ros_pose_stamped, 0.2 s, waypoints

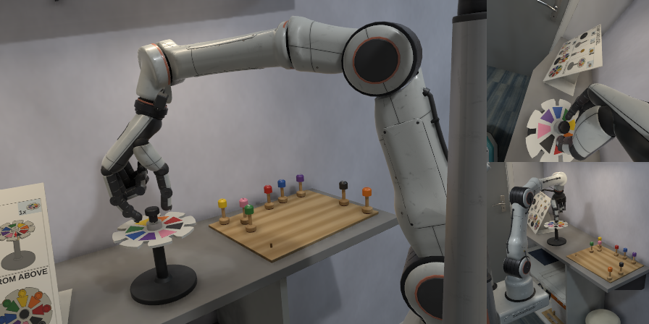R 516 307 183, -10 -23 -97, 43 87 -25, 24, tips 21 35 177, 22 99 178, 9 62 105, -14 57 94, -31 56 85. Base. Camera -257 548 469, 82 -51 -26, -55 -83 -10
pose: {position: {x: 0.5160, y: 0.3066, z: 0.1831}, orientation: {x: -0.227, y: -0.966, z: 0.126, w: 0.022}}
gripper: {position: 0.0239}
thumb: {thumb_x: 0.0208, thumb_y: 0.0348, thumb_z: 0.1770}
index: {index_x: 0.0217, index_y: 0.0985, index_z: 0.1778}
middle: {middle_x: 0.0090, middle_y: 0.0616, middle_z: 0.1052}
ring: {ring_x: -0.0138, ring_y: 0.0572, ring_z: 0.0937}
little: {little_x: -0.0306, little_y: 0.0559, little_z: 0.0850}
base: {forward: 0.0000, left: 0.0000, turn_left: 0.000}

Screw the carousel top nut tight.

pose: {position: {x: 0.5143, y: 0.3071, z: 0.1821}, orientation: {x: -0.054, y: -0.991, z: 0.124, w: 0.009}}
gripper: {position: 0.0237}
thumb: {thumb_x: 0.0209, thumb_y: 0.0349, thumb_z: 0.1770}
index: {index_x: 0.0216, index_y: 0.0974, index_z: 0.1786}
middle: {middle_x: 0.0089, middle_y: 0.0618, middle_z: 0.1056}
ring: {ring_x: -0.0138, ring_y: 0.0573, ring_z: 0.0939}
little: {little_x: -0.0304, little_y: 0.0559, little_z: 0.0850}
